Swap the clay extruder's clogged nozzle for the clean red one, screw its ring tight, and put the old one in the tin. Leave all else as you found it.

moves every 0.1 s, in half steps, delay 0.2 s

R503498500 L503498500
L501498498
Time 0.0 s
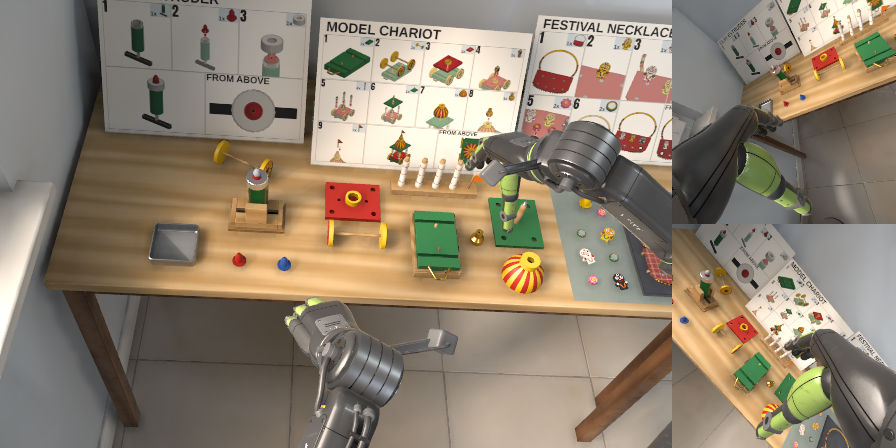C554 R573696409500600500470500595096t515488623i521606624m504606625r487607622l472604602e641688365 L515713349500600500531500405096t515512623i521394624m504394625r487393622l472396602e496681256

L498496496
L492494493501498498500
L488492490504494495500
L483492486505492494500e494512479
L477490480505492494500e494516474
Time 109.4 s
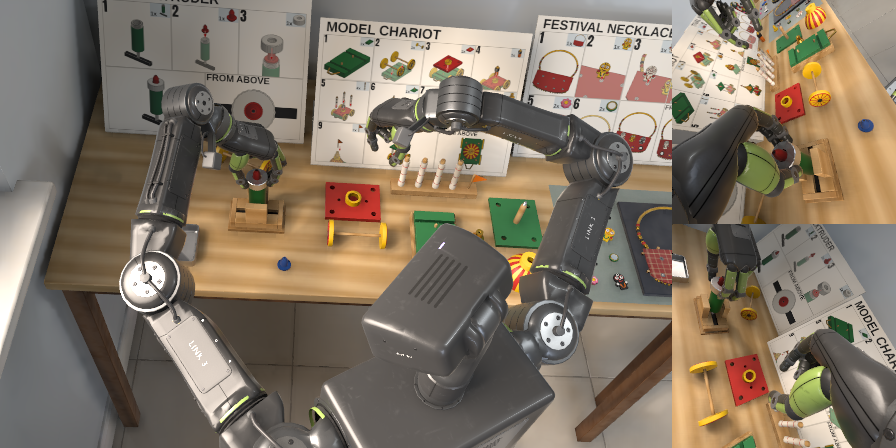C554 R541734459500600500431500572017t515525624i515569625m506544574r491540566l479539559e628716444 L483753455500600499404500471030t519475624i524431625m506429625r490457556l478459551e452729381

hold
Lt497467487i498518494m500518493
L498498497500504500500t497484496i499509498m500509497
L498498497500506500500t500501500i500499500m500501500
L500498497502506499500t500502500i500498500m500498500
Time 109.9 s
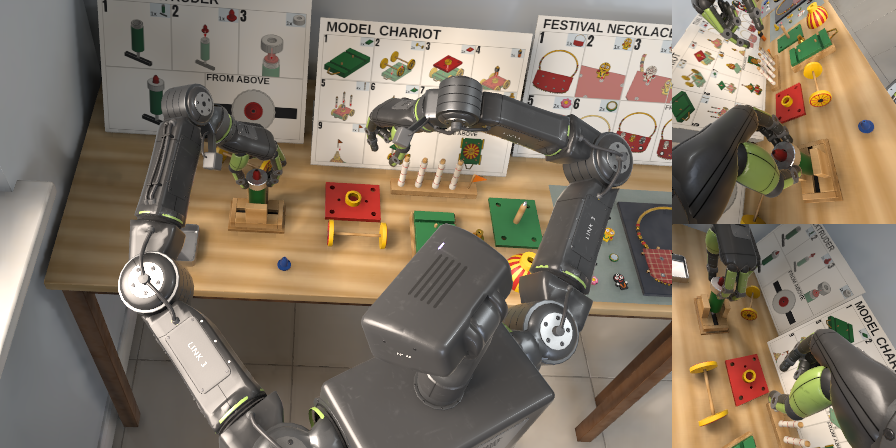C554 R541734459500600500431500572017t515525624i515569625m506544574r491540566l479539559e628716444 L483753455500600499404500471030t518475624i524431625m506429625r490457556l478459551e452729381

L500498497500506500500t499504500i500496500m500496500
L499496496500502500500t498512500i500489500m500489500r500502502l500501501
L500492497t497520500i499479500m500480500r500501504l500501503
L499490498500496500500t497516500i500485500m501486500r500502507l501503504
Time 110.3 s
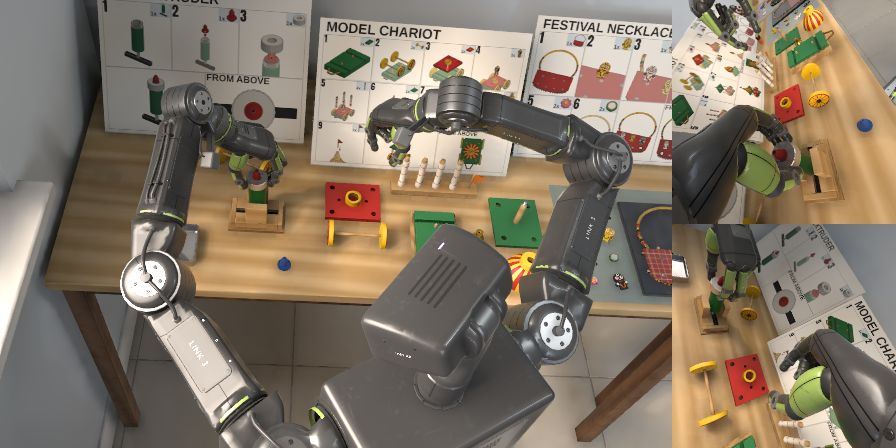C554 R541734459500600500431500572017t515525624i515569625m506544574r491540566l479539559e628716444 L483753455500600499403500475038t519479624i524427625m506426626r490457556l478459551e453728382

L500488497500496500500t498508500m501494500l501501505
L499472496500496500500r500500504
L499448496i500501500m500501500r500500502l500500503
L495430481500492500500r500500502
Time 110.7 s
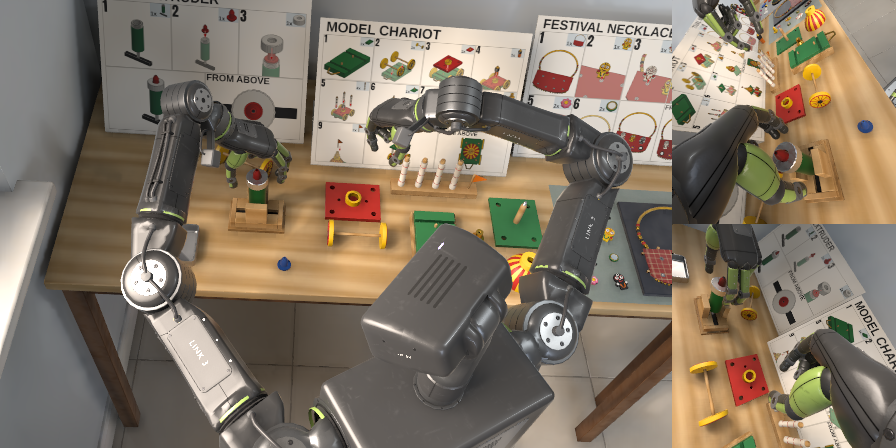C554 R541734459500600500431500572017t515525624i515569625m506544574r491540566l479539559e628716444 L483751455500600499404500473071t516496624i524410626m506410626r490459563l479461556e453727382

L489420456500482500500l500500502
L480422435501472502500r500500502e443470438
L475430421503466500500r500501501e433474423
L477440417500464500500e440480422
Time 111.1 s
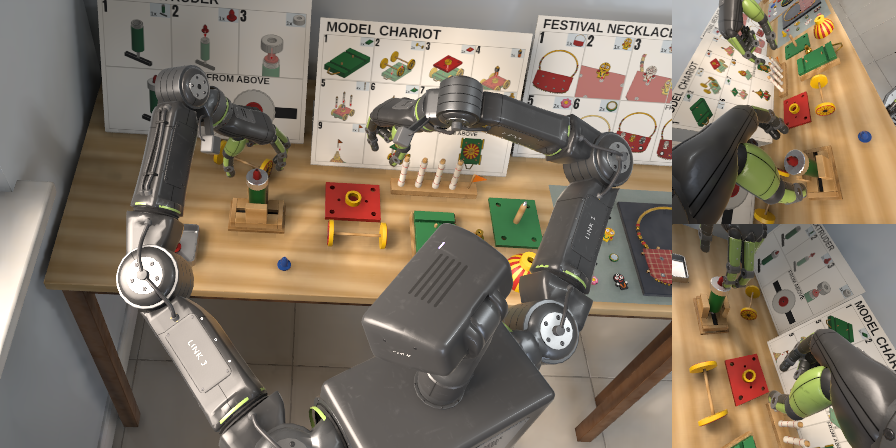C554 R541734460500600500431500572017t515525624i515569625m506544574r491540566l479539559e628716444 L482736449500600499407500463071t515496624i524411626m506411626r490459565l478461559e447720375

L478444419499464498500e451480426
L482452433499470498500e465482438
L486466453500480500500e479486456
L494480472500488500500
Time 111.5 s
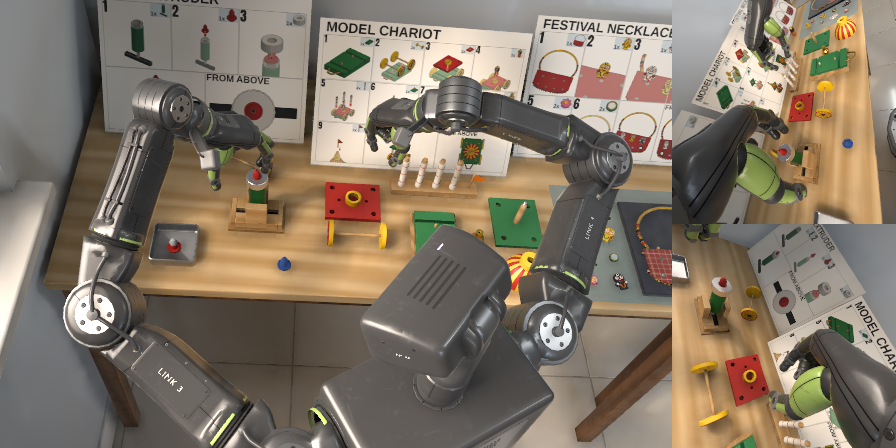C554 R541734459500600500431500572017t515525624i515569625m506544574r491540566l479539559e628716444 L477723432500600501420500440071t515496624i524411626m506411626r490460566l478461559e436716359

L499490488
hold
hold
L500498497
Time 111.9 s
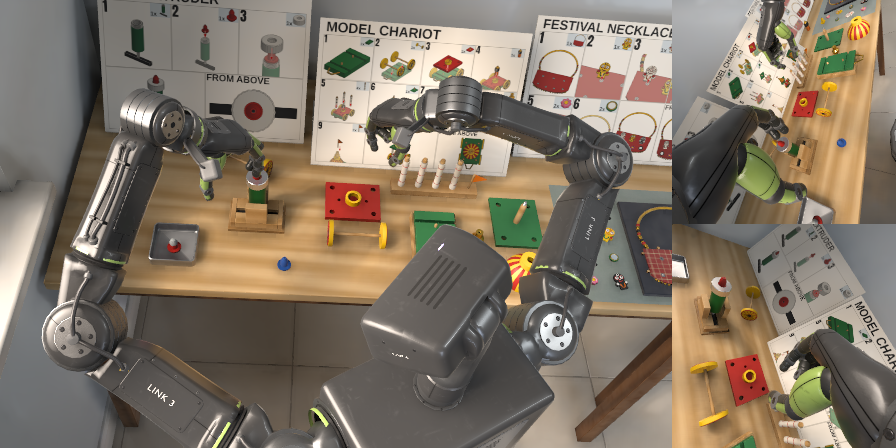C554 R541734459500600500431500572017t515525624i515569625m506544574r491540566l479539559e628716444 L475720427500600501425501434071t515496624i524411626m506411626r490460566l478461559e435714355

hold
hold
hold
hold
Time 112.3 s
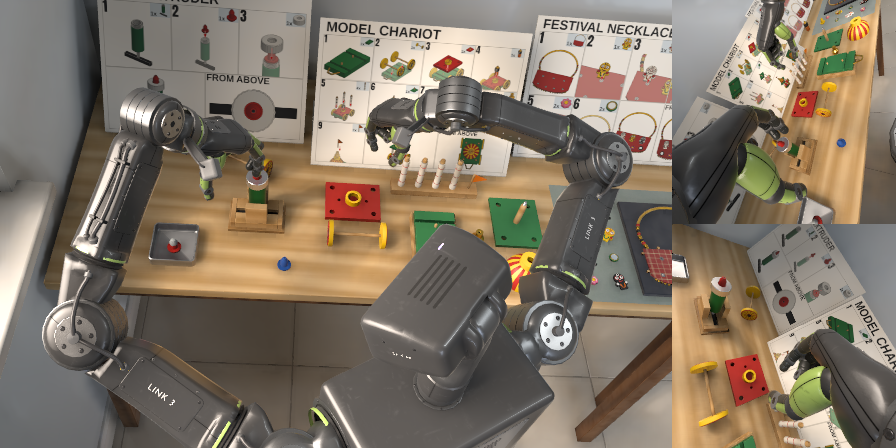C554 R541734459500600500431500572017t515525624i515569625m506544574r491540566l479539559e628716444 L475720427500600500425501434071t515496624i524411626m506411626r490460566l478461559e435714355

hold
hold
hold
hold
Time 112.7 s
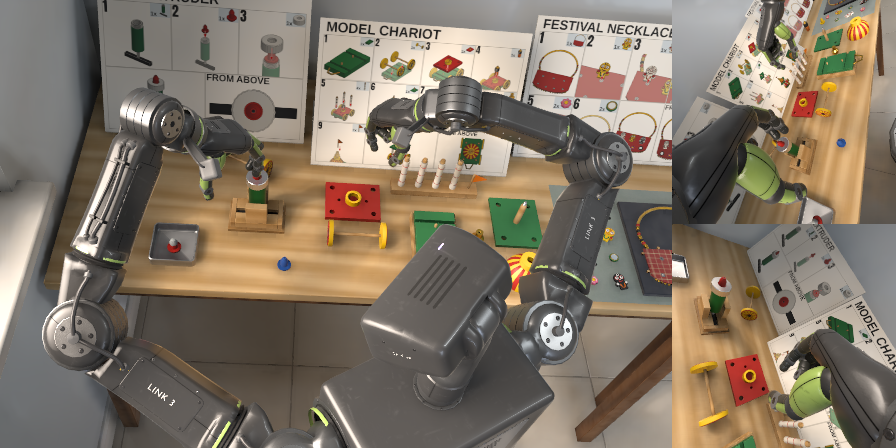C554 R541734459500600500431500572017t515525624i515569625m506544574r491540566l479539559e628716444 L475720427500600500425500434071t515496624i524411626m506411626r490460566l478461559e435714355

done
